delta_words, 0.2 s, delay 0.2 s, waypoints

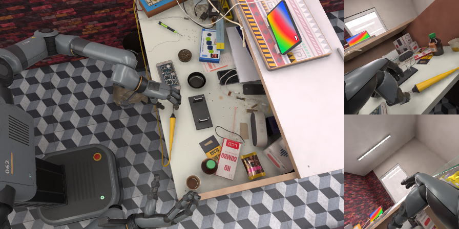R -2 719 51, 44 -8 89, 79 -43 -43, 96, tips 17 -13 122, 29 106 124, 6 107 125, -18 107 121. L -20 964 380, 35 92 -19, -93 36 4, 43, tips 17 -17 123, 26 -77 124, 6 -77 125, -15 -77 121. Camera 1033, -1 94 34, 100 1 0

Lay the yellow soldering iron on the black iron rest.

R right 0 L right 3 down 7 near 17 tipaway 0 open 1t500501500i500500500m500500500r500500500
